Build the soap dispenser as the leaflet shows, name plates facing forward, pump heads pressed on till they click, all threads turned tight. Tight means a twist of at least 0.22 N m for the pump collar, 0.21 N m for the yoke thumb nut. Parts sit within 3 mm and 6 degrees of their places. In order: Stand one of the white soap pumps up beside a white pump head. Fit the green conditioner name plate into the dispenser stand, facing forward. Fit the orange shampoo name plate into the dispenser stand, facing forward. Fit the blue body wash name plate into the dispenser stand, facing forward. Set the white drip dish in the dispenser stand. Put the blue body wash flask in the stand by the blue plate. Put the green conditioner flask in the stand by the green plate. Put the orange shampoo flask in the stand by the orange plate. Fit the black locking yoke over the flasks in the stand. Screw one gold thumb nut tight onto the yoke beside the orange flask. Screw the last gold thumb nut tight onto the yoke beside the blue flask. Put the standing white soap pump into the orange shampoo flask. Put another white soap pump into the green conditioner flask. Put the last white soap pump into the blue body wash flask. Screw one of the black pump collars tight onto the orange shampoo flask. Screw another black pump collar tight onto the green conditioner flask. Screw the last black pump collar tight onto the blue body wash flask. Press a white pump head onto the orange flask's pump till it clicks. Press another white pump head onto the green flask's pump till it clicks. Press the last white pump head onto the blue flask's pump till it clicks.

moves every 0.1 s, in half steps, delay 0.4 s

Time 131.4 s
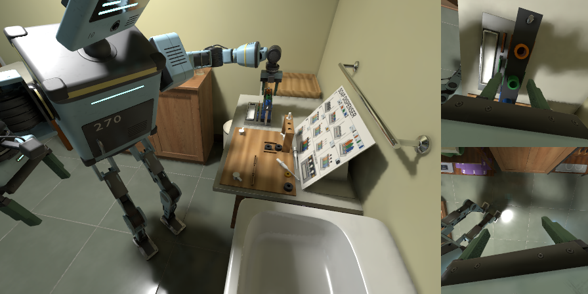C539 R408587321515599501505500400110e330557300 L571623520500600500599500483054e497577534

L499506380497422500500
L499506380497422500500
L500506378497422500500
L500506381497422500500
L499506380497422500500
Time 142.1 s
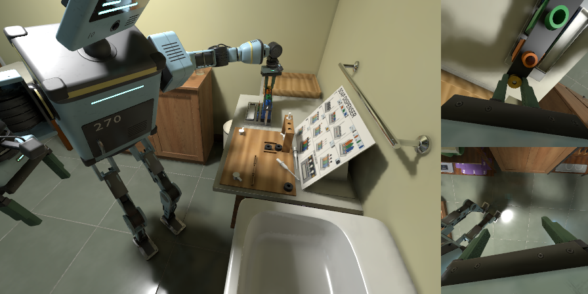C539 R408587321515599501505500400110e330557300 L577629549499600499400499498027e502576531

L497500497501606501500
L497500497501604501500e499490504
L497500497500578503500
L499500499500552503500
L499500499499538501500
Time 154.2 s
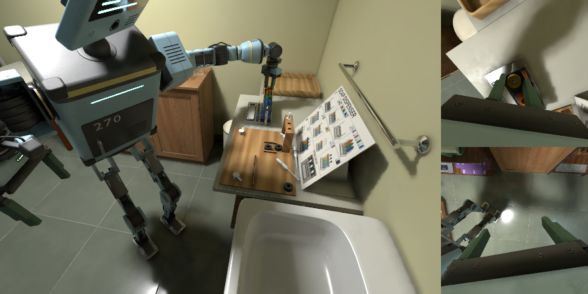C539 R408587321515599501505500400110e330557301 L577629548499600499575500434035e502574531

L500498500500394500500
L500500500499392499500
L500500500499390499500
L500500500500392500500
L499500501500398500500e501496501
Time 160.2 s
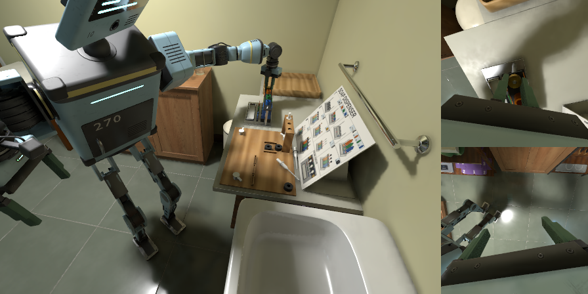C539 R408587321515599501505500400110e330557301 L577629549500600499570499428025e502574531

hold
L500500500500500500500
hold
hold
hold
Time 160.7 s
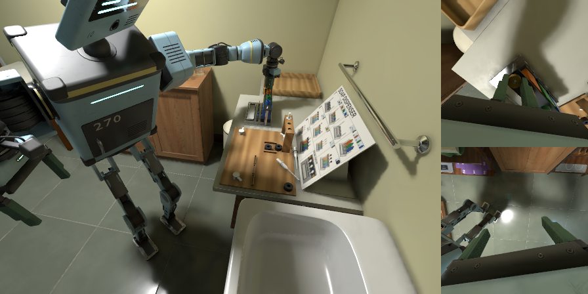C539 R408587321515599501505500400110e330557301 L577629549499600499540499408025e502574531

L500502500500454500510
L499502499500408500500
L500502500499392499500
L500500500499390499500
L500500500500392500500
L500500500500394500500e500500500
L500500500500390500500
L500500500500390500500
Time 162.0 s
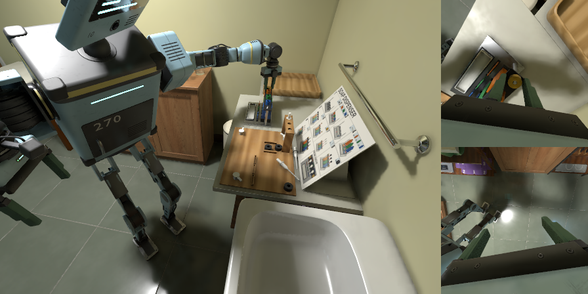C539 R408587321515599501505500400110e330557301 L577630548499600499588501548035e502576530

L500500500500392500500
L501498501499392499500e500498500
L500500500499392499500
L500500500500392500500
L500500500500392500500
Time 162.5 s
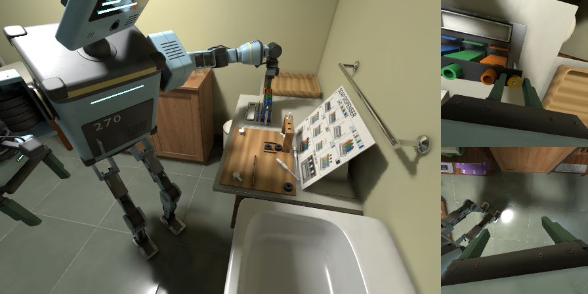C539 R408587321515599501505500400110e330557301 L576630548499600499504501600035e502577530

L500500500499390499500
L500500500499390499500
L500500500500394500500e501500499
L500500500500394500500
L500500500500392497500
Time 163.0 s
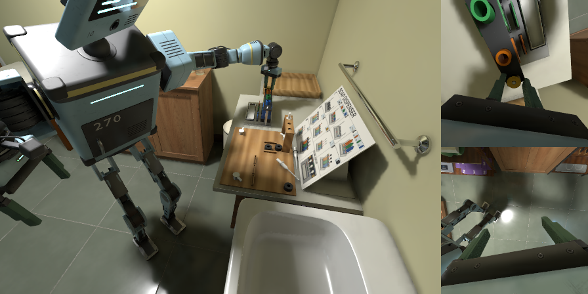C539 R408587321515599501505500400110e330557301 L576630548499600499417500555035e503578530

L500500500500390497500
L500500503499390499500
L501498501499392499500e504500498
L500500500500394500500
L500498500500408500487
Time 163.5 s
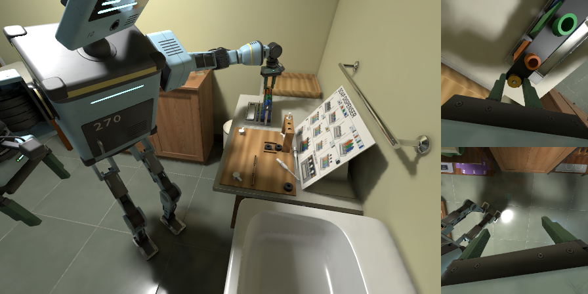C539 R408587321515599501505500400110e330557301 L576630548500600499409499458035e502580529

L500500500500482500500
L500502500500564500500
L500502503501600501500
L499502501501608501500e497488506
L499502501501610501500
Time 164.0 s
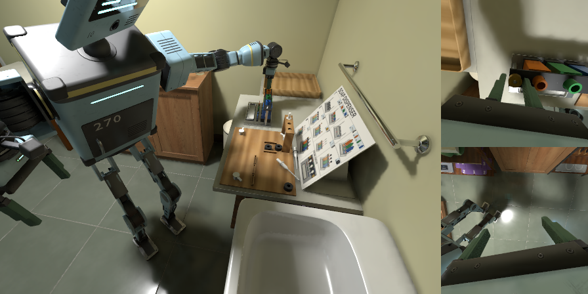C539 R408587321515599501505500400110e330557301 L577630548499600499476499403029e503581529

L499502501501606501500
L499502501501578501500
L499502501501550501500
L499502501500538500500
L499502501500536500500
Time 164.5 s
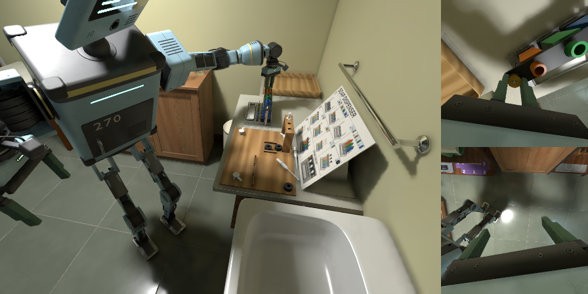C539 R408587321515599501505500400110e330557301 L577629548499600499407499462025e503579530

L499502501501536501500
L499502501501540501500
L497502500501566501500
L497502500501594501500
L497504500501604501500
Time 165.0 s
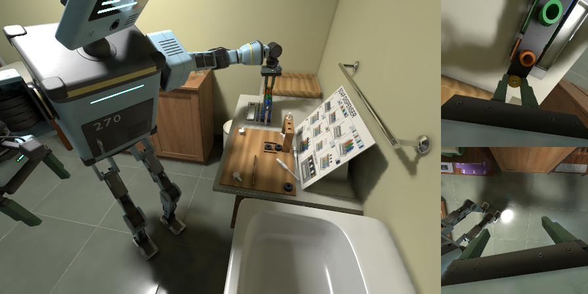C539 R408587321515599501505500400110e330557301 L577629548500600499400500508025e503579530

L497504500500608503500e500488503
L497504500500608503500
L497504500503602503500
L497504500501578501500
L497504500500552503500
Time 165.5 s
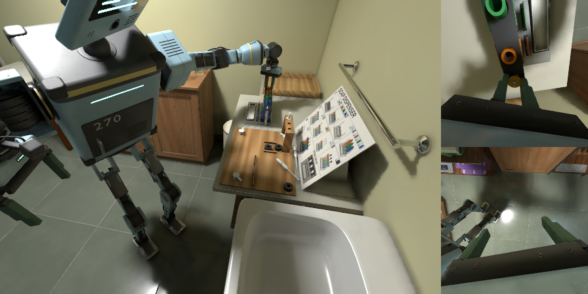C539 R408587321515599501505500400110e330557301 L577629548500600499434501575025e502577530

L497504500500538503500
L497504500501536501500
L497504500501536501500
L497504500501540501500
L497504500500564503500
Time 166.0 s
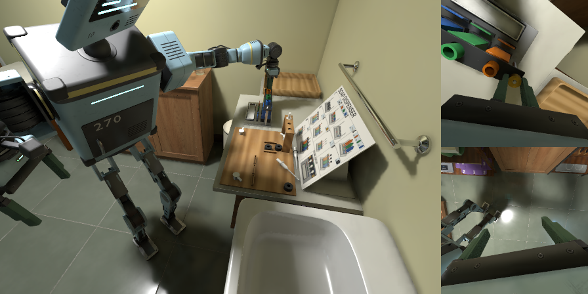C539 R408587321515599501505500400110e330557300 L577629548500600499501501600025e503577530

L497504500500592503500
L497504500501606501500e499492504
L497504500501604501500
L497504500501580501500
L497504500500552503500
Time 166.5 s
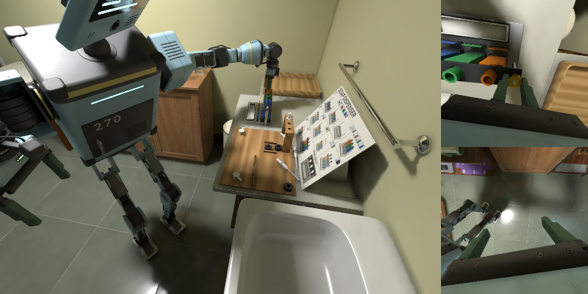C539 R408587321515599501505500400110e330557300 L577629548500600499548501588025e503577530

L497504500500538503500
L497504500500534500500
L497504500500534500500
L497504500501540501500
L497504500500566503500
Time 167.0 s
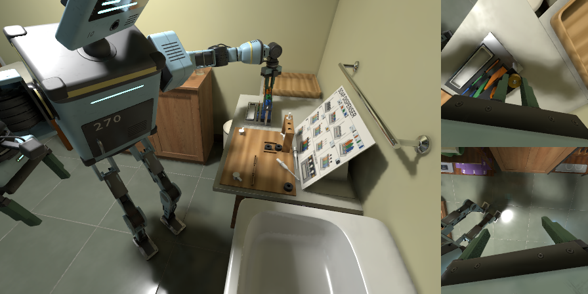C539 R408587321515599501505500400110e330557301 L577629548500600499594501533025e502575531

L499504499500594503500
L499504499501606501500
L499504499501608501500
L499504499500608503500e500492500
L499504499500602503500
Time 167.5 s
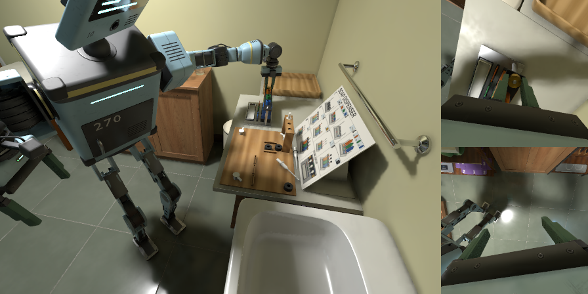C539 R408587321515599501505500400110e330557301 L577629548500600499599500485025e502575531

L499504499499564501500
hold
hold
L499504499500500500500
hold
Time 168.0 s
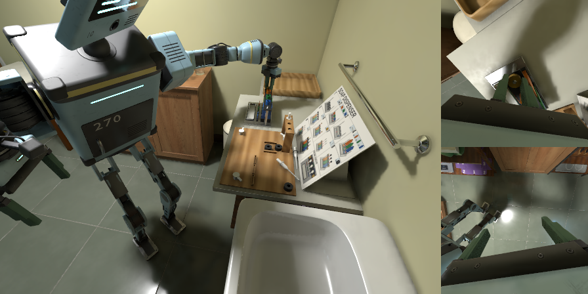C539 R408587321515599501505500400110e330557301 L577629549500600499545499411025e502574531

hold
L500500500500500500500
hold
hold
hold
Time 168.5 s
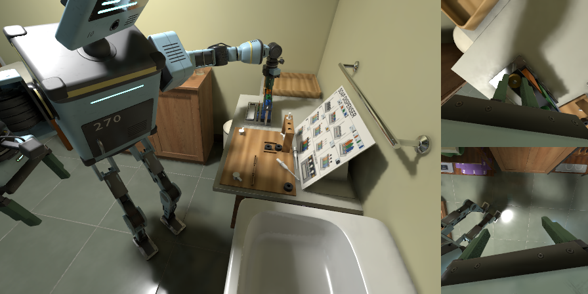C539 R408587321515599501505500400110e330557301 L577629549500600499540499409025e502575531

L500502500499454501510
L500504500499410501500
L500502500500396500500
L500500500501396499500
L500500500499396499500
L500500500499394499500
L500500500500394500500e497498500
L500500500500396500500
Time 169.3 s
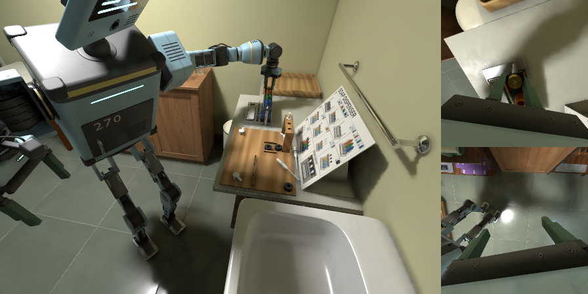C539 R408587321515599501505500400110e330557301 L576630548499600499586500450035e502576531

L500498500500394500500
L500500500499394499500
L500500500499396499500
L500500500500394500500
L500500500500396500500e500498500
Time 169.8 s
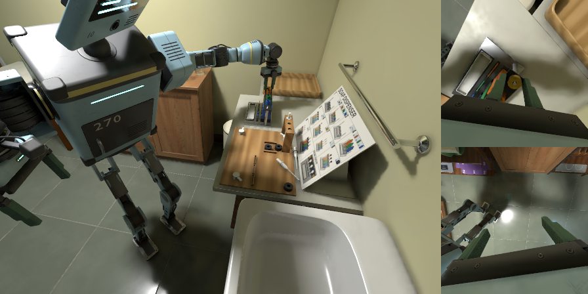C539 R408587321515599501505500400110e330557301 L577630548499600499590501544035e502576530

L500500500500396500500
L500498500500396500500
L500498500499394499500
L500500500499394499500
L500500500500394500500
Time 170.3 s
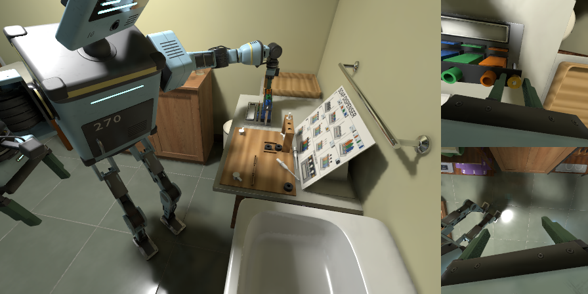C539 R408587321515599501505500400110e330557300 L576630548499600499512501599035e503577530

L499500501500396500500
L500500500500396497500e500502503
L500500500500396497500
L500500500499410499487
L500502500500482500500
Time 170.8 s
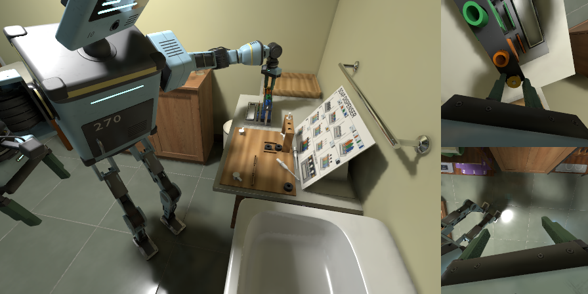C539 R408587321515599501505500400110e330557301 L577630548499600499423500564035e503579529

L500500500501562501500
L499500501501598501500
L499502501500604503500
L499502501500604503500
L497502500501606501500
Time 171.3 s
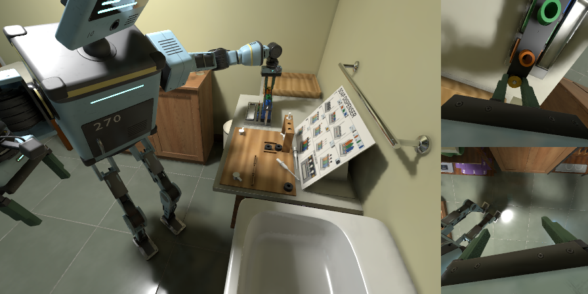C539 R408587321515599501505500400110e330557301 L577630548500600499401500516027e503579530

L497502500501606501500e497490506
L497502500501604501500
L497502500501604501500
L499502501501606501500
L500502500500606503500
